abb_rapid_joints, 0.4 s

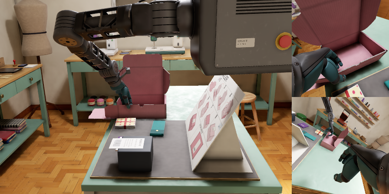R joints 62 49 -60 102 92 -63 -30, 537 -130 1093, 4 7 -100, 29 95 8, 46, tips 15 17 124, 21 78 126, 4 77 125, -12 78 122. L joints 83 75 -118 97 95 -27 16, 479 380 887, -23 -28 -93, -97 12 21, 31, tips 15 -24 124, 21 -70 126, 4 -69 125, -12 -69 121. Torso joints 441. Base. Camera -870 338 1362, 95 -3 -31, -4 -100 -3
T_ROB_R: MoveAbsJ [62.3,49.5,-60.4,102.0,92.5,-63.5,-29.5], vmax, fine, tool0;
T_ROB_R: g_MoveTo 45.9;
T_ROB_R: Set_thumb [15.1,16.6,124.1];
T_ROB_R: Set_index [20.7,77.6,125.6];
T_ROB_R: Set_middle [3.8,77.3,125.1];
T_ROB_R: Set_ring [-12.3,78.0,121.6];
T_ROB_L: MoveAbsJ [82.7,74.8,-117.6,96.9,95.4,-27.4,16.0], vmax, fine, tool0;
T_ROB_L: g_MoveTo 30.9;
T_ROB_L: Set_thumb [14.7,-23.6,124.1];
T_ROB_L: Set_index [20.8,-69.8,125.5];
T_ROB_L: Set_middle [3.9,-69.3,125.2];
T_ROB_L: Set_ring [-12.0,-69.4,121.4];
Set_torso [441.2];
Set_base [0.0,0.0,0.0];

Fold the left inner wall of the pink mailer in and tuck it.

T_ROB_R: MoveAbsJ [67.0,44.5,-61.6,97.4,92.9,-70.5,-30.1], vmax, fine, tool0;
T_ROB_R: g_MoveTo 46.2;
T_ROB_R: Set_thumb [15.2,16.7,124.1];
T_ROB_R: Set_index [20.6,77.0,124.8];
T_ROB_R: Set_ring [-12.3,78.1,121.6];
T_ROB_L: MoveAbsJ [86.8,79.0,-114.8,101.7,93.8,-34.3,18.0], vmax, fine, tool0;
T_ROB_L: g_MoveTo 30.2;
T_ROB_L: Set_thumb [14.7,-23.8,124.1];
T_ROB_L: Set_index [21.0,-68.9,125.5];
T_ROB_L: Set_middle [3.8,-69.4,124.8];
T_ROB_L: Set_ring [-12.0,-69.9,121.4];
